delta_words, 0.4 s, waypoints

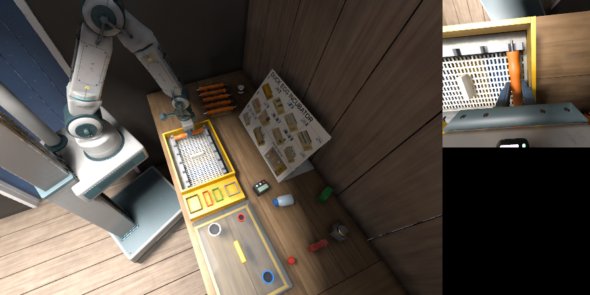R -154 810 622, 2 100 1, -38 0 93, 22. Base. Camera 881, 0 83 55, 100 0 0

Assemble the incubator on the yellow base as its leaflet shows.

R down 3 away 1 tipleft 1 close 9 B500500500
